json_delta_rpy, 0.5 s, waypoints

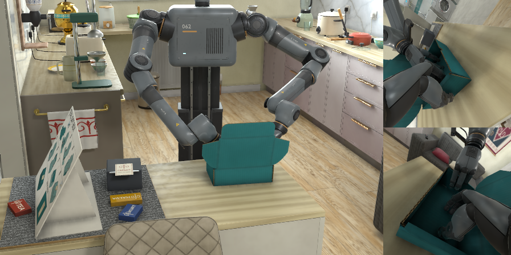R 519 75 899, 0 0 -100, -7 100 -1, 44, tips 17 16 123, 26 77 124, 6 77 124, -13 40 67. L 486 215 913, 35 8 -93, -17 99 2, 14, tips 17 -33 122, 25 -64 124, 6 -64 123, -13 -41 60. Base. Camera 2189 -117 1686, -94 3 -34, 3 100 0

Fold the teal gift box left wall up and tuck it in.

{"right": {"position": {"x": -0.3, "y": -4.9, "z": -16.5}, "rotation": {"roll": -1.6, "pitch": 0.1, "yaw": 0.3}, "grip": 0.51, "thumb": {"thumb_x": -1.6, "thumb_y": -1.5, "thumb_z": 0.2}, "index": {"index_x": 0.0, "index_y": 3.2, "index_z": 0.9}, "middle": {"middle_x": 0.0, "middle_y": 2.6, "middle_z": 1.2}, "ring": {"ring_x": -0.1, "ring_y": 0.0, "ring_z": 0.1}}, "left": {"position": {"x": 3.7, "y": 3.5, "z": -1.4}, "rotation": {"roll": -9.3, "pitch": -1.5, "yaw": -3.4}, "grip": 0.01, "thumb": {"thumb_x": 2.4, "thumb_y": -23.0, "thumb_z": -8.5}, "index": {"index_x": -1.1, "index_y": 15.7, "index_z": -5.1}, "middle": {"middle_x": 0.0, "middle_y": 11.1, "middle_z": -4.6}, "ring": {"ring_x": 0.0, "ring_y": -1.0, "ring_z": -1.1}}}
